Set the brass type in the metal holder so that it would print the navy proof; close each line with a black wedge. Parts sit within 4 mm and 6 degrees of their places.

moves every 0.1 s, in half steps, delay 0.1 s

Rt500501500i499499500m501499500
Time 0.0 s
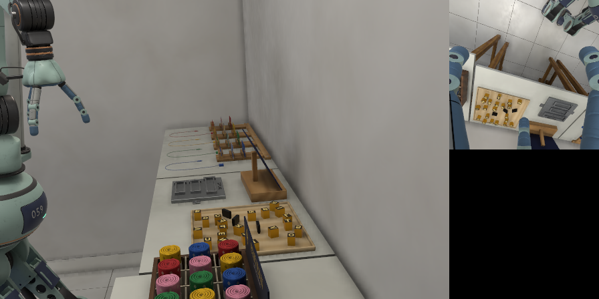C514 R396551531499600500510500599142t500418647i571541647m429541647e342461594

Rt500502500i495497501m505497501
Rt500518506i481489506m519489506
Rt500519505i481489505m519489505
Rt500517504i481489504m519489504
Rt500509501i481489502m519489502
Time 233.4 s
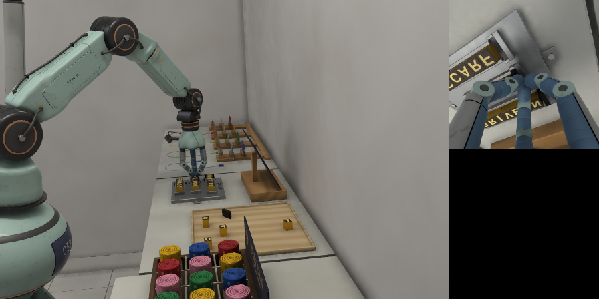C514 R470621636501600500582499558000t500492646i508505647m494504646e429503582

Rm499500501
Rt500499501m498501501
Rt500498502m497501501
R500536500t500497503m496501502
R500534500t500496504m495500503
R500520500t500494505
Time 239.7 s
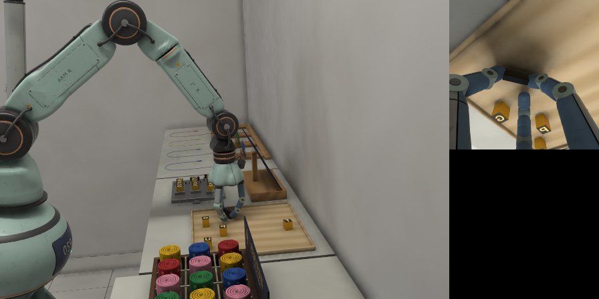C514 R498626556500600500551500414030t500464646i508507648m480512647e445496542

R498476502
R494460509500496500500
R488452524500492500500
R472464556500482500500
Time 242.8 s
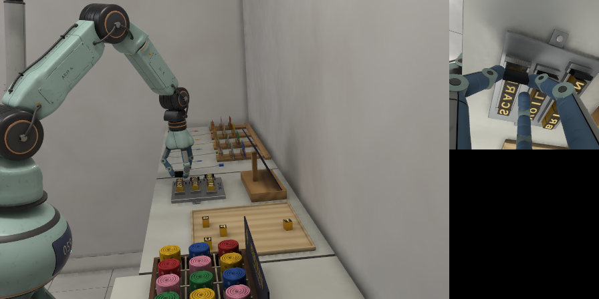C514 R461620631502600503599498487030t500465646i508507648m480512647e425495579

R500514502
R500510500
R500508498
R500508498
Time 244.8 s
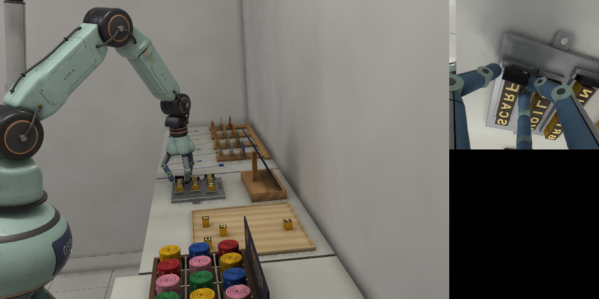C514 R461623631501600504599499487033t500459646i502509646m480512647e426497579

Ri508500501
Ri509498502
Ri511497504
Ri512496504
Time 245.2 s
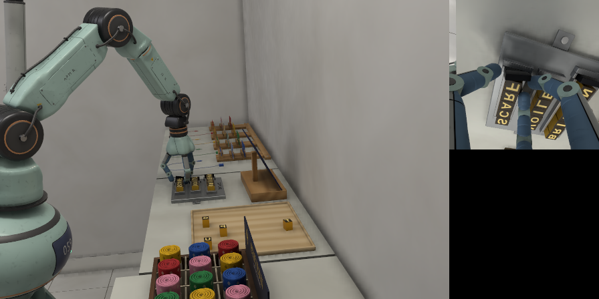C514 R461623631501600504599499487036t500459646i510509647m480512647e426497579

Ri508497503
Ri498500501
Ri491503499
Ri484506496
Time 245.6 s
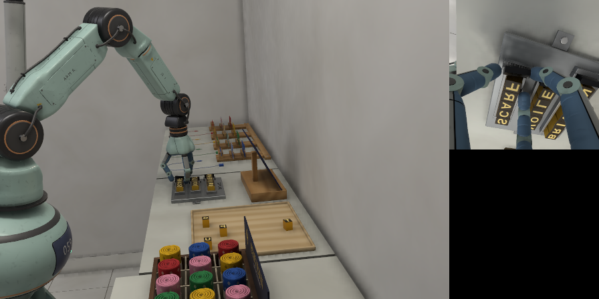C514 R461623631501600504599499487040t500459646i518506650m480512647e426497579

Ri481506493
R500498500i485506493
R502490500i494503495
R500482500500498500500t500499501i508497502
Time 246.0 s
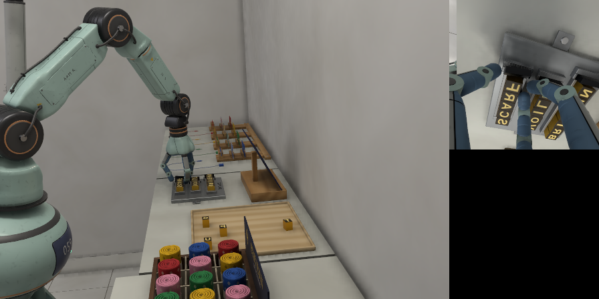C514 R461623631501600504599499487036t500459646i498513643m480512647e425497579

R498476502500490500500i513495504
R495478507498470500500t500498501i513495504
R489480514496438499500i508498502
R485486518496416499500
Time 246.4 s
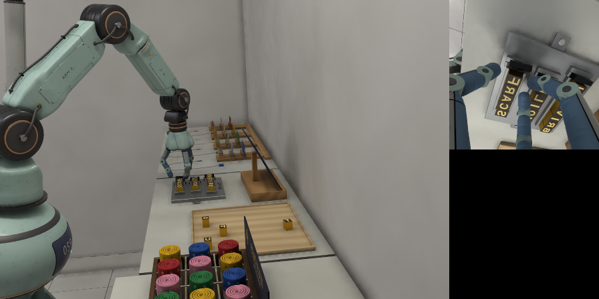C514 R460617633501600502599499512037t500457647i511508646m480512647e424495579

R486492520496412499500
R489496516496428499500i501500500
R493498507498462500500
hold
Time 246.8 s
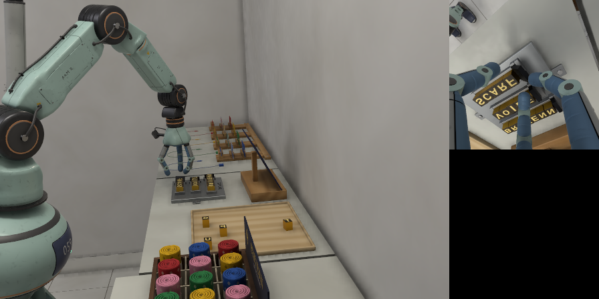C514 R457616636500600500582500557038t500457647i513508647m480512647e422495581

R500500500
hold
hold
Rt500505500i496497500m505497500
Rt500514502i494496500m508495501
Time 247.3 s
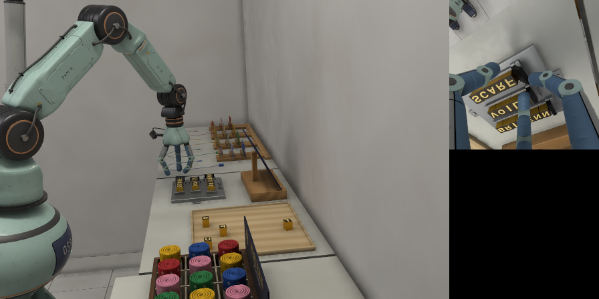C514 R457616636500600500582500558038t500457647i513508647m480512647e422495581

Rt500509504
Rt500511503m508495500
Rt500515500m507496499
Rt500518498
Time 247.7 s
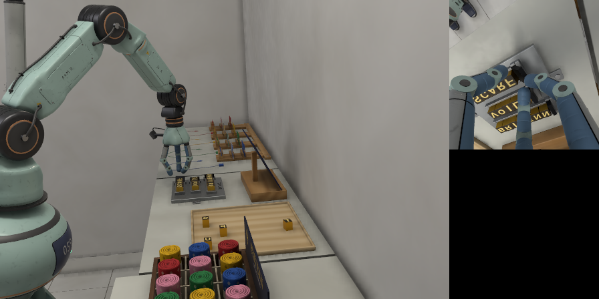C514 R457616636500600500582500558018t500470650i507504647m489506648e422495581

Rt500519496
hold
hold
hold
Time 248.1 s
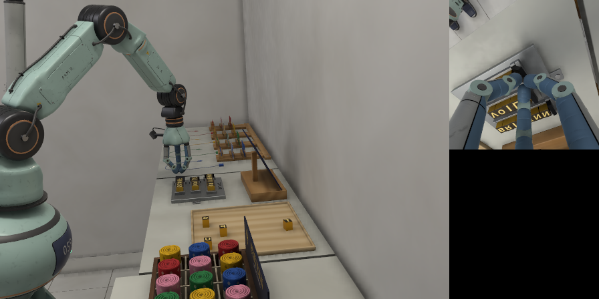C514 R457616636500600500582500558002t500491647i507504647m492504647e422495581

R500506500t500501500
R500514500
R500516500
R500514498
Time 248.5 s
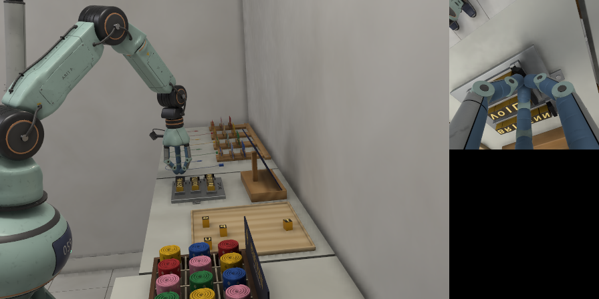C514 R457618636500600500582500558002t500491647i507504647m492504647e423496581

R500512498
R500514498
R500518498m501499500
R500518498m499498501
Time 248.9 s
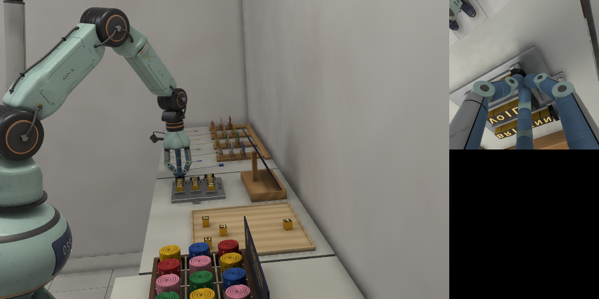C514 R458620635500600501582499558000t500491647i508504647m495505645e423497582

R498520498m496498503
R500520498m495497503
R500522498i496499498m496498502
R500528498i495498497m495498501
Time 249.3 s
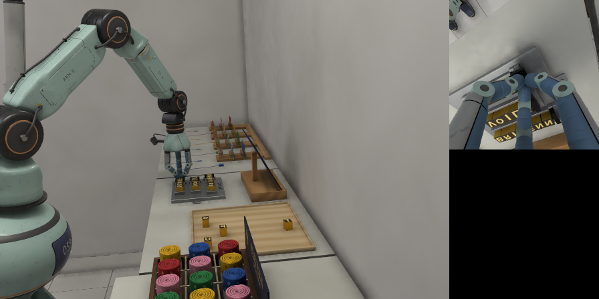C514 R458621635500600501582499558001t500492646i509505647m494504646e424498582

Ri493498497m494499502
Rt500500501i491497496m492499502
Rt500499502i490496495m492499503
hold
R500524498
R500510498
R500494498
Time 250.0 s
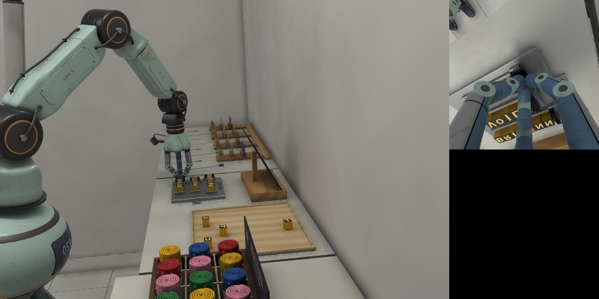C514 R458622635500600501582499558001t500493646i508505647m493504646e424498582

R500484498t500498500i498498499m501500500
R502476500500506500500t500500499m505501498
R504472501500518500500i503500501m508501497
R510474500500530500500m503500499
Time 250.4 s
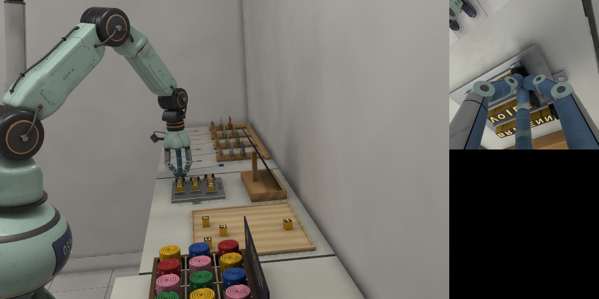C514 R458618635500600500584500555001t500491647i506504646m492504647e423496580

R514482500500540500500
R516492501500546500500m500499500
R514500500500546500500
R514502500500542500500
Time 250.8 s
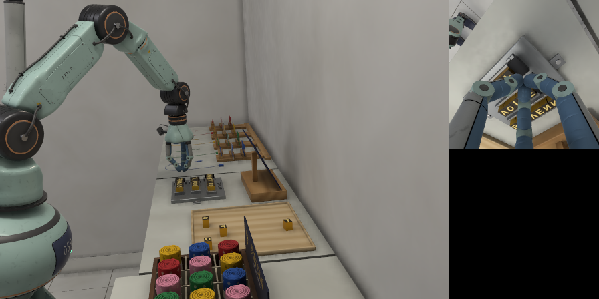C514 R461615635500600500596500527002t500491647i507504647m493504647e424496580

R510500500500528500500
R504500499500514500500
R502500498500506500500
hold
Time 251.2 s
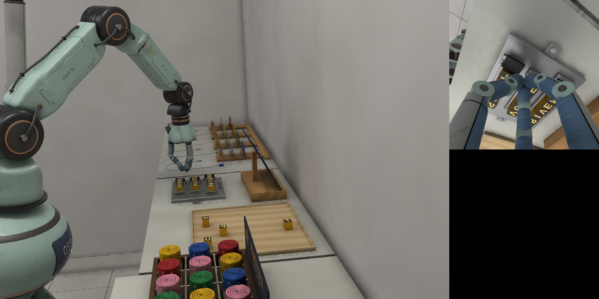C514 R463615635500600500600500509002t500491647i507504647m493504647e424496580

R500502500
hold
hold
hold
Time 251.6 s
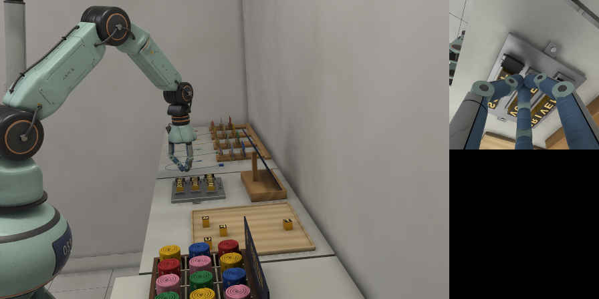C514 R463615635500600500600500509002t500491647i507504647m493504647e424496580

Rt500490498
hold
Rt500488500
Rt500482502
Rt500481502
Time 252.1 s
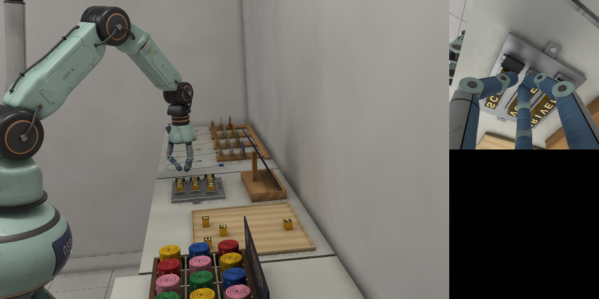C514 R463615635500600500600500509009t500479646i507504647m493504647e424496580

Rt500481501
Rt500484500
Rt500490499
hold
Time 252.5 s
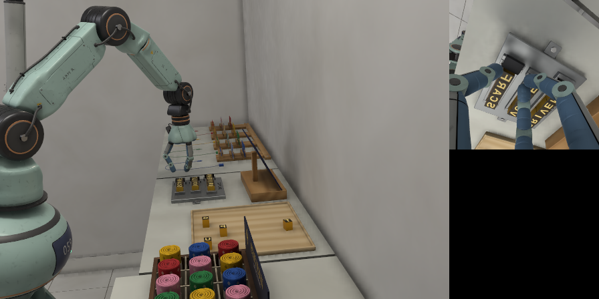C514 R463615635500600500600500509025t500456647i507504647m493504647e424496580

hold
hold
R500514498500502500500
R501530496500504500500
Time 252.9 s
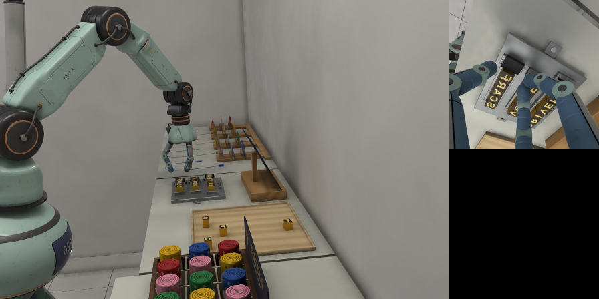C514 R463617635500600500600500508027t500453646i507504647m493504647e425497580

R500536498
R500530500
R498522500
R498514500
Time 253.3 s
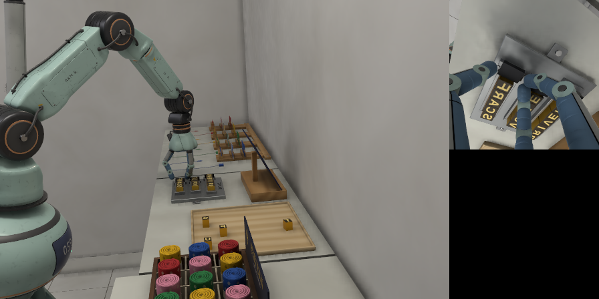C514 R463623634500600500600500507027t500453646i507504647m493504647e426500582

R500506500
hold
hold
Rt500508500
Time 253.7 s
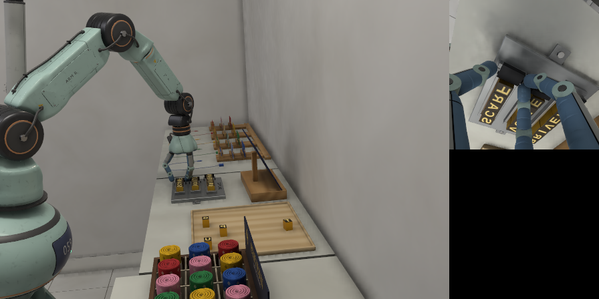C514 R463623634500600500600500507026t500453646i508504647m493504647e426501582

hold
hold
Rt500507500
Ri499499500
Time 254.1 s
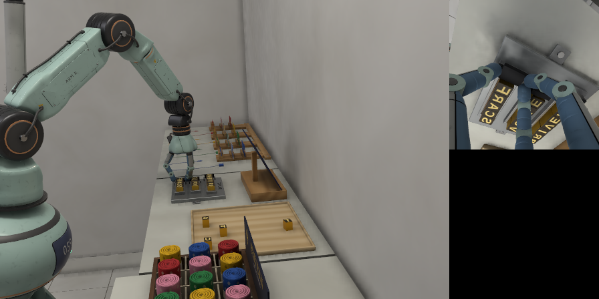C514 R463623634500600500600500507023t500459647i508505647m493504647e426500582

Rm501499499
Ri498498499
Ri497497499m502498499
Ri497496498m502497498
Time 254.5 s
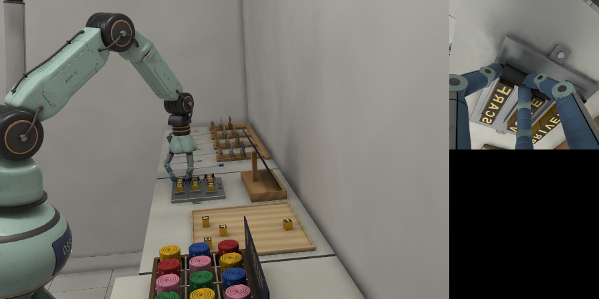C514 R463623634500600500600500507022t500461647i507505647m493505647e426500582

hold
hold
R500496502
R500488502
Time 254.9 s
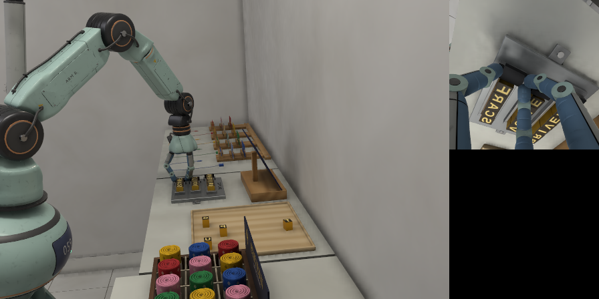C514 R463623634500600500600500507022t500461647i507505647m493504646e426500582

R500478502
R500470502
R500468502
R500470500
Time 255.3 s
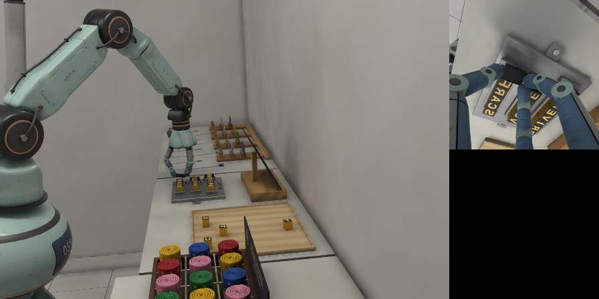C514 R463617635500600500600500507020t500461647i507504647m493504646e425497581

R500480500
hold
hold
R500494498
R501488494
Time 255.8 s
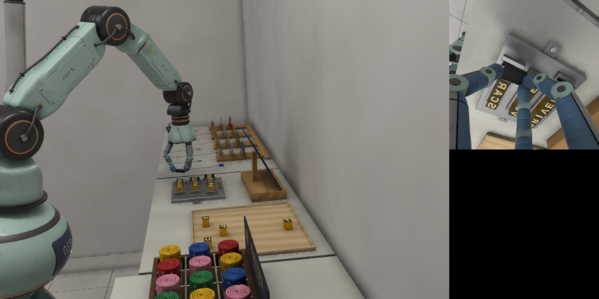C514 R463615635500600500600500507020t500461647i507504647m493504646e424496579

R506490479
R513494462
R518498440
R521500422
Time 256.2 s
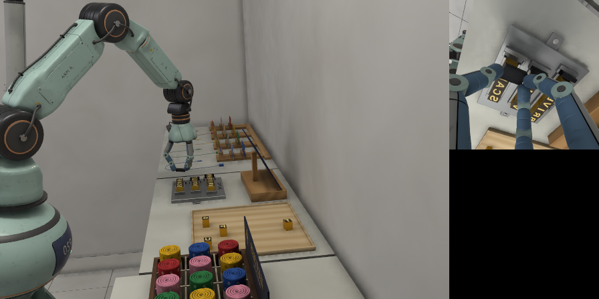C514 R464613629500600500600500507020t500461647i507504647m493504646e425492575

R524500417
R524498417500502500500
R524500417
R524500415500500500500
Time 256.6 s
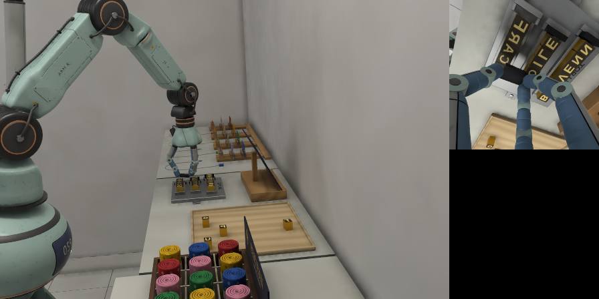C514 R469613611500600501600500507020t500461647i507504647m493504646e427488565

R524500417500500500500
R524500419
R524498417500500500500
R524500415
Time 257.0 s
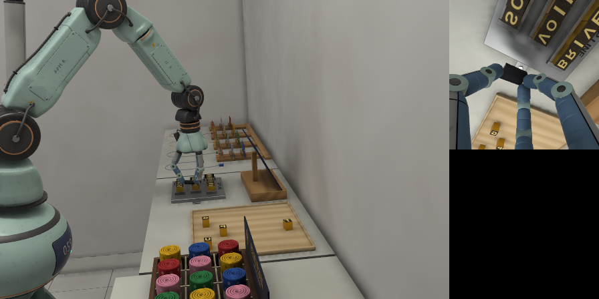C514 R475613593500600502600500507020t500461647i507504647m493504646e429484556

R524500417
R524500417500500498500
R522500417
R524500417
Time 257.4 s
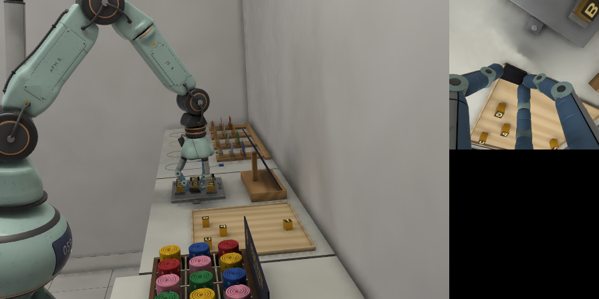C514 R480613575501600503600499507020t500461647i507504647m493504646e430483547

R524500417
R524500419500502500500
R523500421
R520502428500500500500
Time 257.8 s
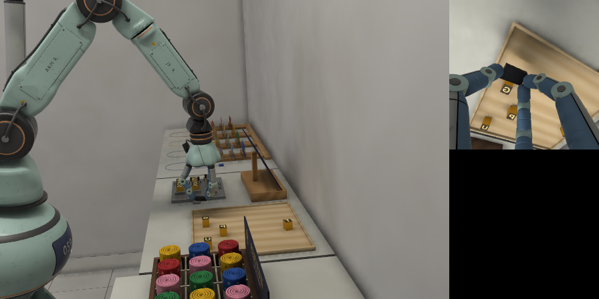C514 R485613557501600503600499506020t500461647i507504647m493504646e432482539

R515506450
R507508473
R504516490
R500524498
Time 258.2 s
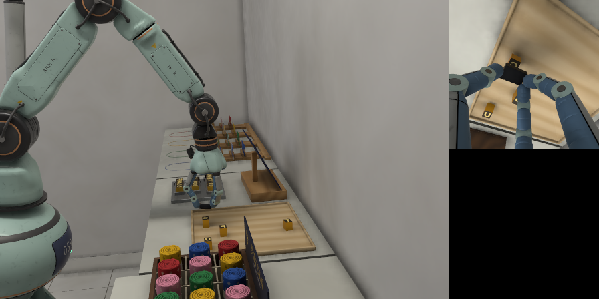C514 R488614547500600504600499506020t500461647i507504647m493504646e434484536

R500526500
R500522500
R500516500
R500510500
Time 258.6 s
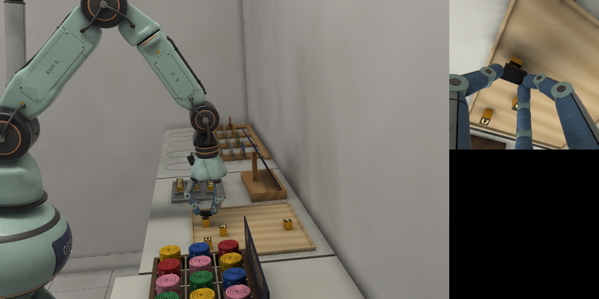C514 R488619547500600503600499506020t500461647i507504647m493504646e437486536

R500506500
hold
hold
Rt500491500i501500500m501500501
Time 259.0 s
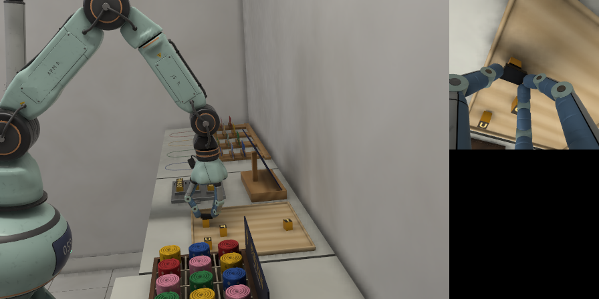C514 R488621547501600503600499506020t500461647i507504647m493504646e438487537

Rt500489501i501501500
R500502500t500488501
Rt500491500
Rt500496499i499500500m500500499
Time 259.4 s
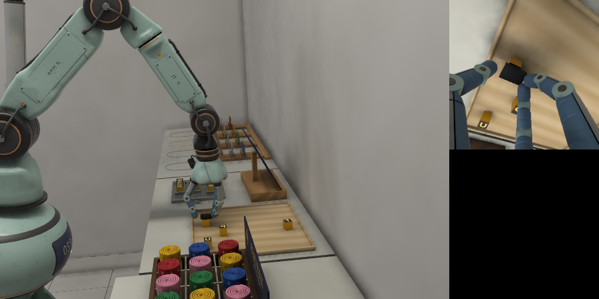C514 R488621547501600503600499506030t500449648i508504647m493504647e438487537

Rt500500499
Rt500502499
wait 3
R502500500
R504498501
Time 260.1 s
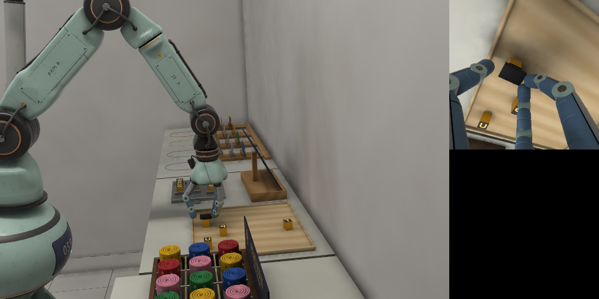C514 R488621547501600503600499506029t500449647i508504647m493504647e438487537

R504496501
R502492500
R500484500
R500476500
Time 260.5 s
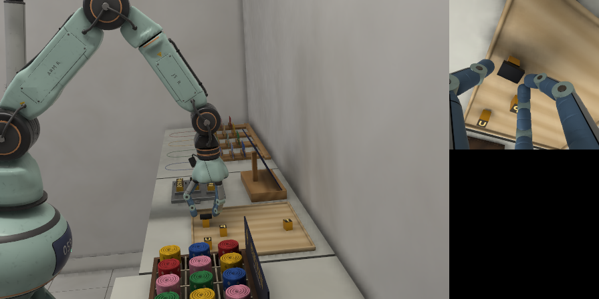C514 R489619547501600503600499506029t500449647i508504647m493504647e437486536

R500472500
R498472500498500500500
R498472500496500501500
R498474500496500501500
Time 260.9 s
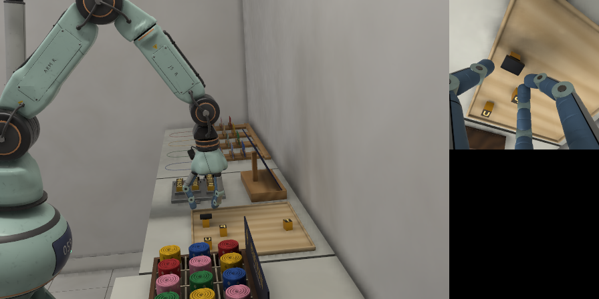C514 R488612547500600501600500506029t500449647i507504647m492504647e433483536

R500484500
R500496500498500502500
hold
hold
